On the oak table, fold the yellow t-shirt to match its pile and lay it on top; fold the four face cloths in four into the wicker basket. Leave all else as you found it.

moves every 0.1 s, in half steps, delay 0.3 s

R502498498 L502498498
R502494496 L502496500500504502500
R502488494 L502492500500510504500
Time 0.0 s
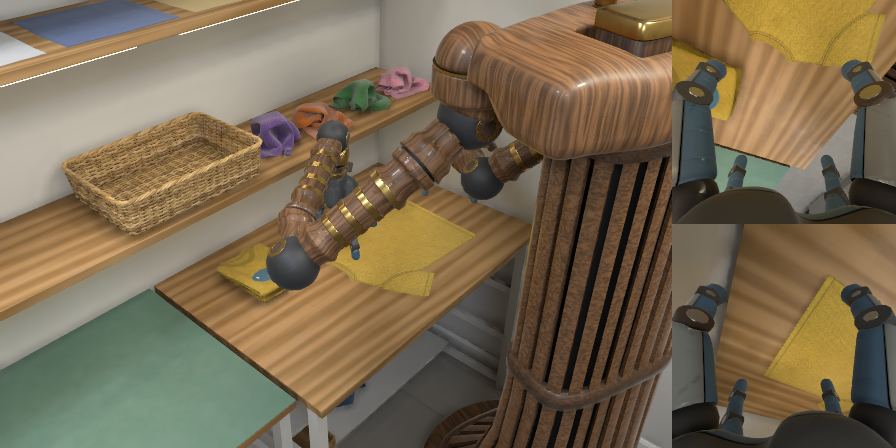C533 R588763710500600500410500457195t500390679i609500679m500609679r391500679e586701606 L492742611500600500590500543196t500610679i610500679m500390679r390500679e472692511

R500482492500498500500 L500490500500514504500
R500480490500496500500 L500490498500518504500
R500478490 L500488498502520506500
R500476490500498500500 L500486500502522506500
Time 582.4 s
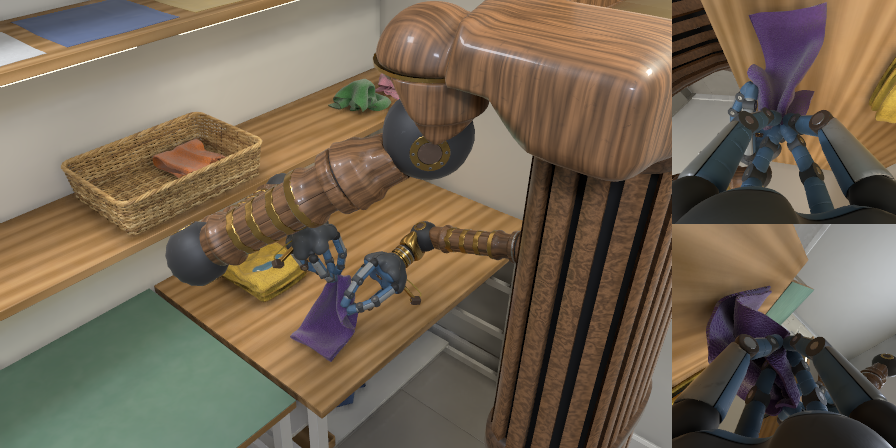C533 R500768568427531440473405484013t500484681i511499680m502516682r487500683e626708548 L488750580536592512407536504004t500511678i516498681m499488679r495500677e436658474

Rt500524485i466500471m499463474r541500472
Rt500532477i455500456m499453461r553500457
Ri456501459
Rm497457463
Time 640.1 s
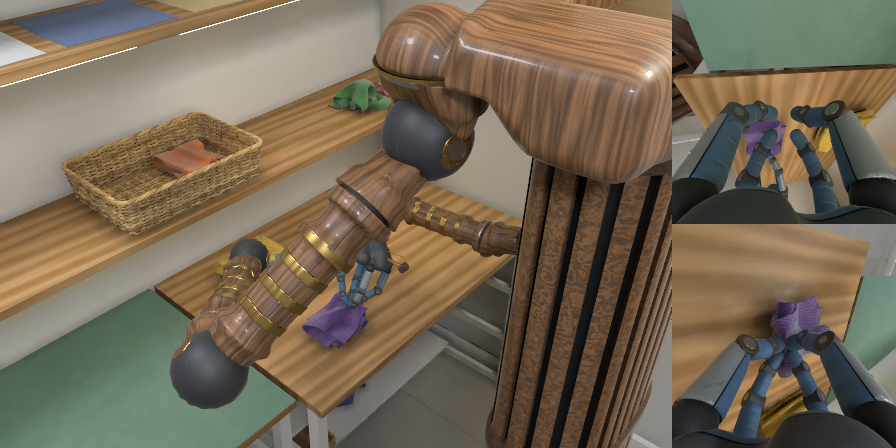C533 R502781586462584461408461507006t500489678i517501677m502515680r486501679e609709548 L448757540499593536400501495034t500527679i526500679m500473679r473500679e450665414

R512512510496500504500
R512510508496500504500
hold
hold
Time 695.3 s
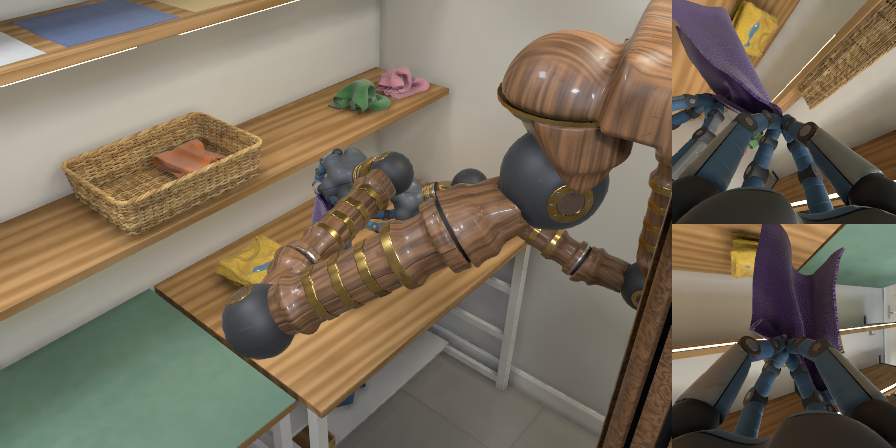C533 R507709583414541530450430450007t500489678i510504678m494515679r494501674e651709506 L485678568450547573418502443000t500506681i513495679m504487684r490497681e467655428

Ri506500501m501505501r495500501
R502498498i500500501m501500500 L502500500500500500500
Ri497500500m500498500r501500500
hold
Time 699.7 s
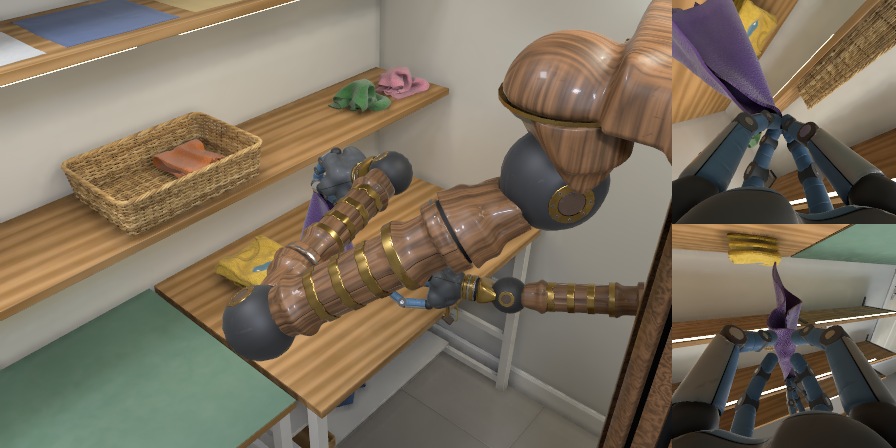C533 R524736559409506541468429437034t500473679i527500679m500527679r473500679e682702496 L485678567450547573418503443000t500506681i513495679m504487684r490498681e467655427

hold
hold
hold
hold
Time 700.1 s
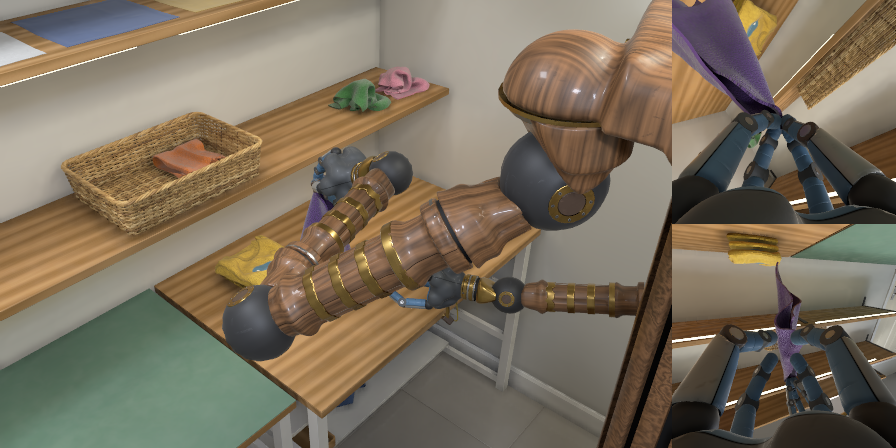C533 R524736559409506541468429437034t500473679i527500679m500527679r473500679e682702496 L485678567450547573418503443000t500506681i513495679m504487684r490498681e467655427

hold
hold
hold
hold
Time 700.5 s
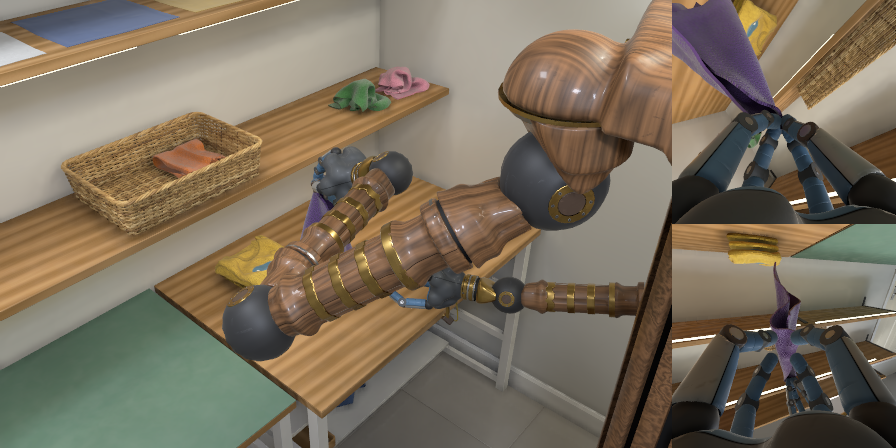C533 R524736559409506541468429437034t500473679i527500679m500527679r473500679e682702496 L485678567450547573418503443000t500506681i513495679m504487684r490498681e467655427

hold
hold
hold
hold
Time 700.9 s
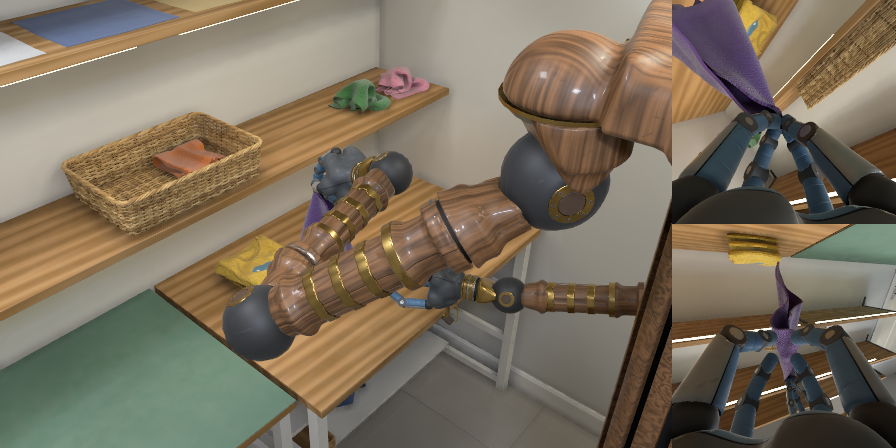C533 R524736559409506541468429437034t500473679i527500679m500527679r473500679e682702496 L485678567450547573418503443000t500506681i513495679m504487684r490498681e467655427

hold
hold
hold
hold
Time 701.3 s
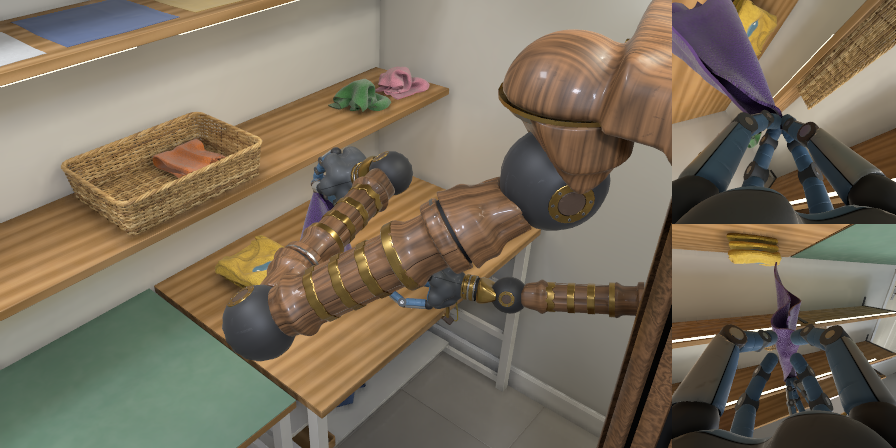C533 R524736559409506541468429437034t500473679i527500679m500527679r473500679e682702496 L485678567450547573418503443000t500506681i513495679m504487684r490498681e467655427

hold
hold
hold
hold
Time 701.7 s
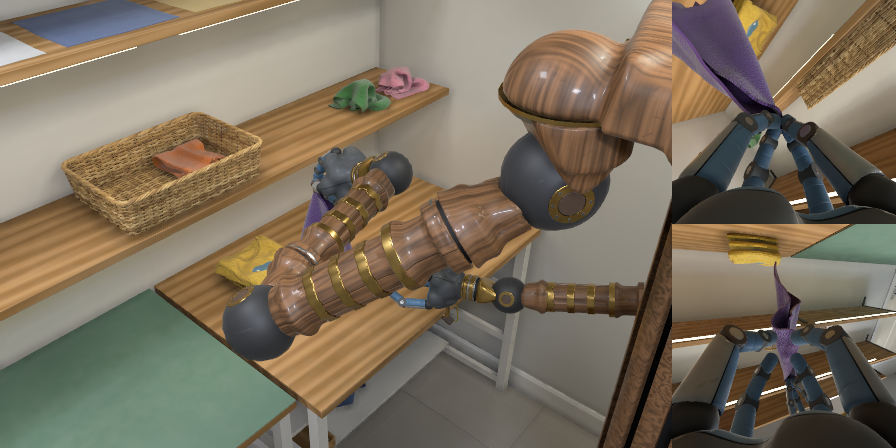C533 R524736559409506541468429437034t500473679i527500679m500527679r473500679e682702496 L485678567450547573418503443000t500506681i513495679m504487684r490498681e467655427

hold
hold
hold
hold
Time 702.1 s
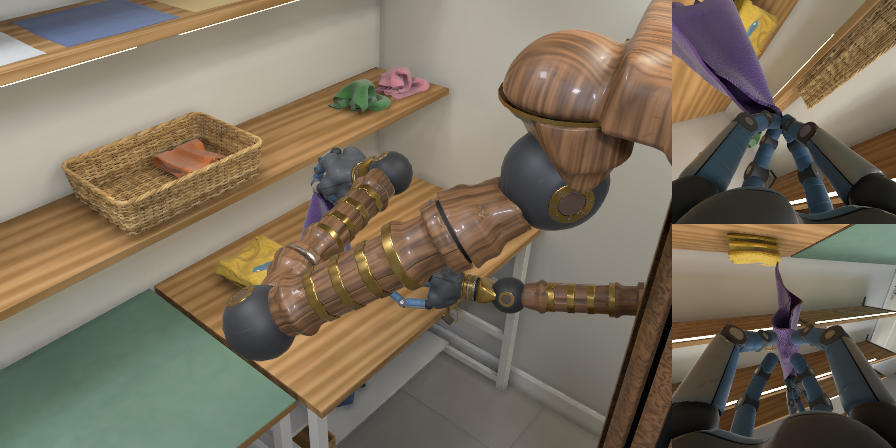C533 R524736559409506541468429437034t500473679i527500679m500527679r473500679e682702496 L485678567450547573418503443000t500506681i513495679m504487684r490498681e467655427

hold
hold
hold
Re502502512
hold
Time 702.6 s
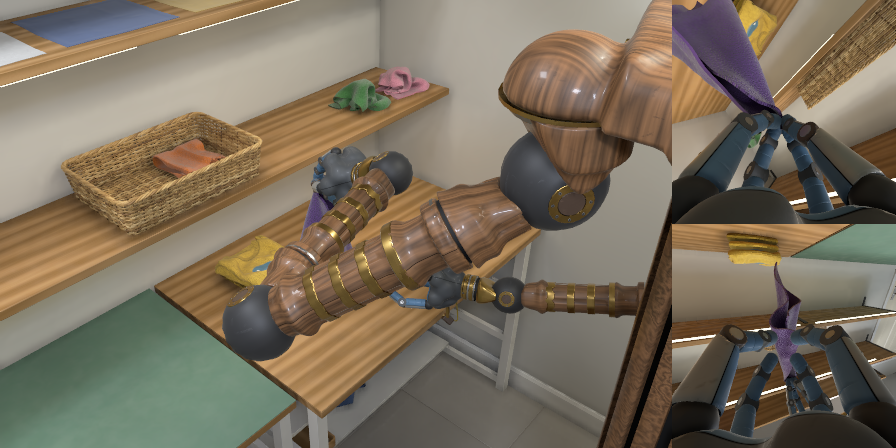C533 R524736559409506541468429437034t500473679i527500679m500527679r473500679e682702496 L485678567450547573418503443000t500506681i513495679m504487684r490498681e467655427

Re504502518
Re504500522
Re504500522
Re504500522
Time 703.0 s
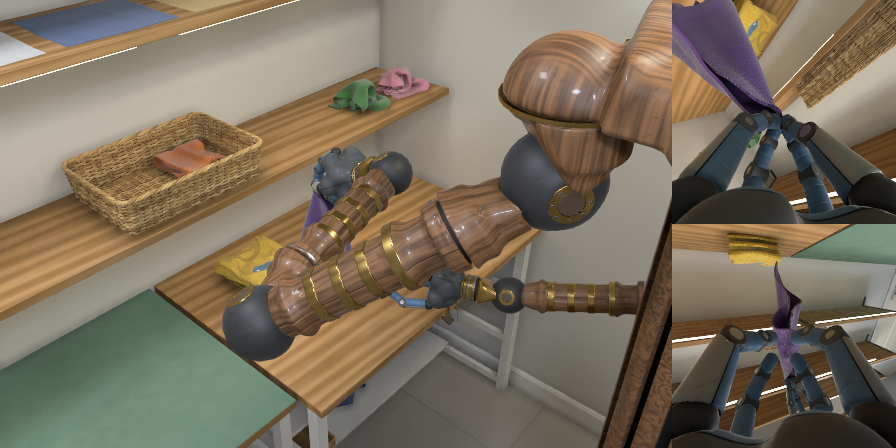C533 R524736559409506541468429437034t500473679i527500679m500527679r473500679e683702497 L485678567450547573418503443000t500506681i513495679m504487684r490498681e467656427

Re504500522
Re502500520
R502498500500504500500 L506498502500496500500
R502496504502508500500 L510498506500492500500
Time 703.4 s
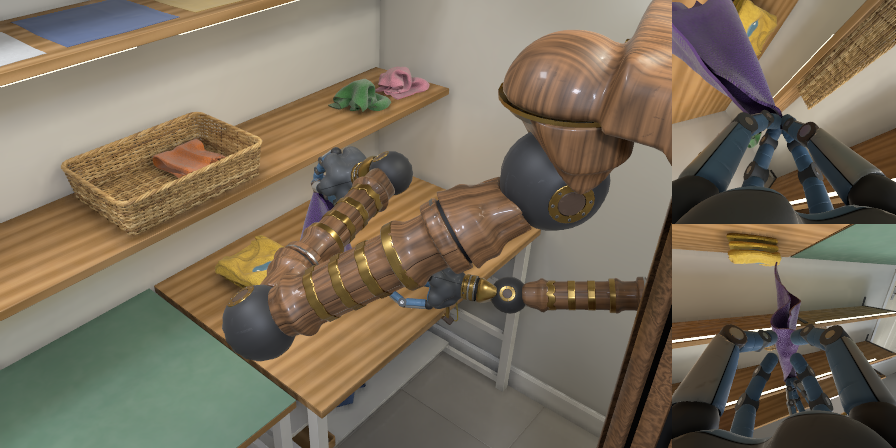C533 R524736559409506541468429437034t500473679i527500679m500527679r473500679e684702502 L485678567450547573418503443000t500506681i513495679m504487684r490498681e467655427

R502494506502510500500 L512498510500490500500
R502494504500512500500 L514498512500488500500
R502494506500514502500e480504462 L516498514500486500500
R502492506500516502500 L516498516500486502500
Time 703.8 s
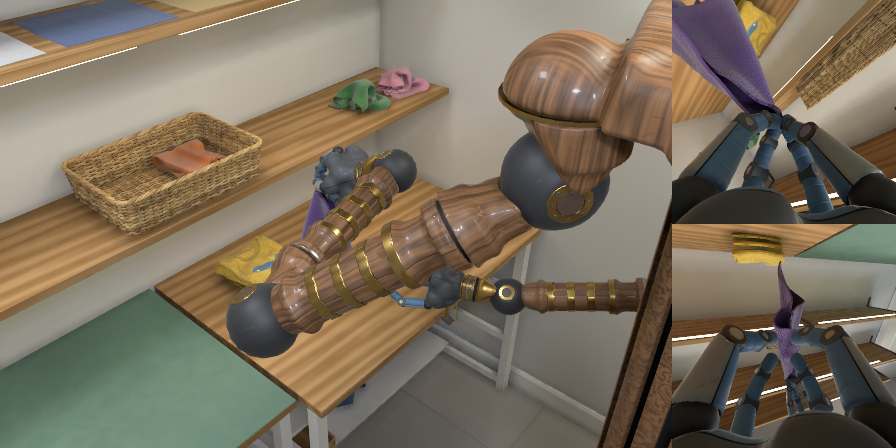C533 R524736560410505544465430438034t500473679i527500679m500527679r473500679e684702501 L486678568448547571420503440000t500506681i513495679m504487684r490498681e468657430

R502492506500516500500 L518498518500484502500
R502492510500516500500e472500462 L520498516500482500500
R502492508500518500500e472500468 L520498516500482500500
R502492508500518500500 L520498518500482502500
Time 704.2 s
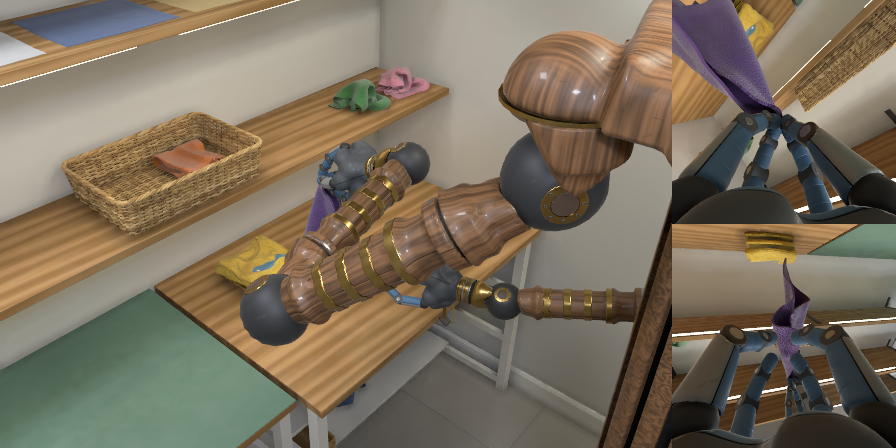C533 R524735562416505554459429442034t500473679i527500679m500527679r473500679e679703493 L488678572441547565427503432000t500506681i513495679m504487684r490498681e471660440

R500492508500518500500 L520498518500480502500
R500492510500518500500 L520498520502480500500
R502492510500518500500 L520498520502482500500
R502492508500518500500 L518498518500482502500
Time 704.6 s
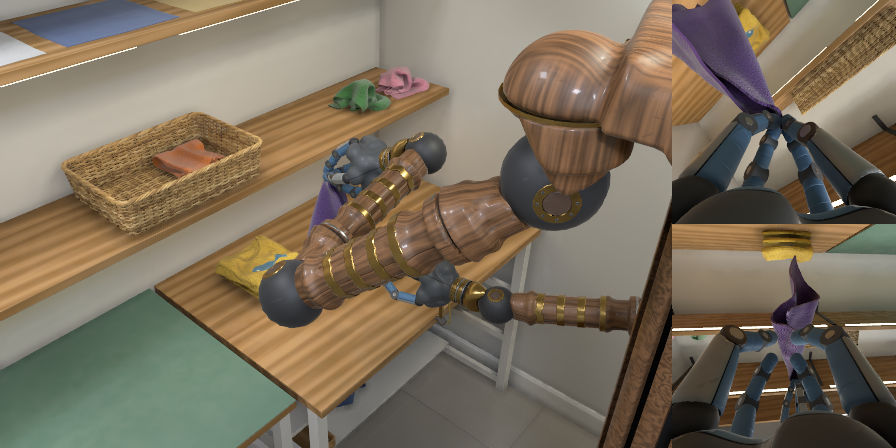C533 R525733564424505564452430448034t500473679i527500679m500527679r473500679e674703485 L492678575433547557437503423000t500506681i513495679m504487684r490498681e477663453

R500492506500518500500e476506502 L518498516500482502500
R500492506500516502500e480508512 L518498516500484500500
R500494506500514502500e482506510 L516498514500486500500
R502494506500512500500 L514498512500488500500
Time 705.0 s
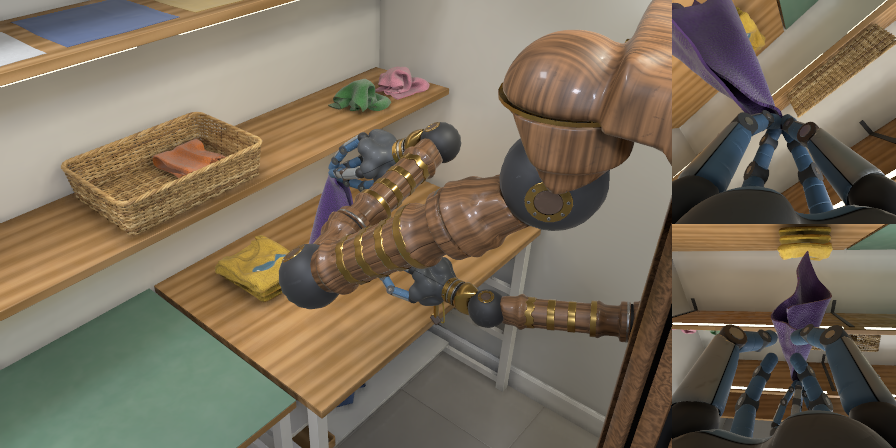C533 R525732567433505574445430455034t500473679i527500679m500527679r473500679e668703481 L495678580425547547448503414000t500506681i513495679m504487684r490497681e484665466

R502494504500510500500 L512500510502488502500
R502496502500510500500 L510498506502490502500
L508498502
R500498498500502500500 L504498500500498500500
